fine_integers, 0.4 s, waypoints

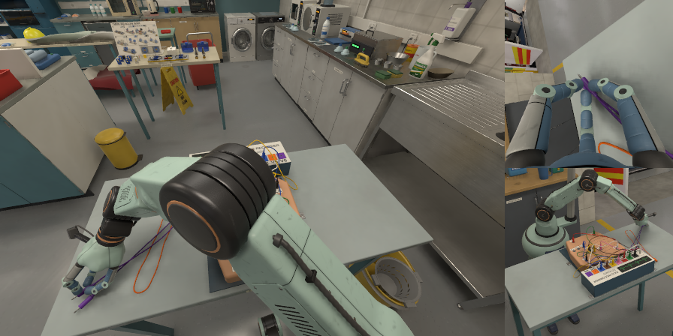R 265 574 34, -40 59 -71, 39 -59 -71, 9, tips 0 -18 146, 10 2 146, -9 0 145. Base. Head -13 46. Camera 57 192 586, 68 -16 -72, -22 -97 0
26455,57391,3362,-22732,-6846,2939,936,0,-1817,14639,1041,167,14556,-932,-18,14492,0,0,0,-2245,7988

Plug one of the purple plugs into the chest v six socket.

26600,49703,9504,-23518,-11800,3391,0,0,-1836,14645,-560,-61,13756,561,-77,13765,-2,-4,0,-2234,7992
